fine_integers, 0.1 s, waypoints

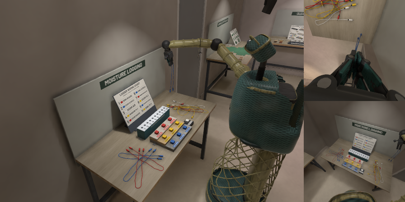R 852 -457 423, -12 -30 -95, 94 -35 0, 2. Base. Camera 210 1427 1166, 36 -77 -52, -91 -40 -5
85197,-45727,42266,24074,16686,-4034,202,0,0,0

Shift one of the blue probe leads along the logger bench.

81308,-44548,36284,24118,16680,-4004,141,-8,-1,3
